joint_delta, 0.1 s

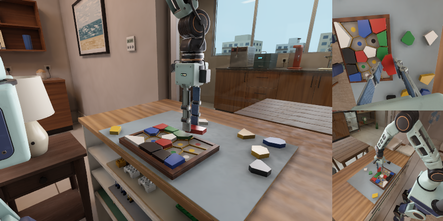R joints -16 42 -18 109 23 32 60, 499 10 79, 0 0 -100, 98 21 0, 40. Torso joints 416. Base. Camera 105 -328 271, 62 73 -29, 76 -66 -2

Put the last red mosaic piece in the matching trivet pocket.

R515499480523522488533491 B500500500
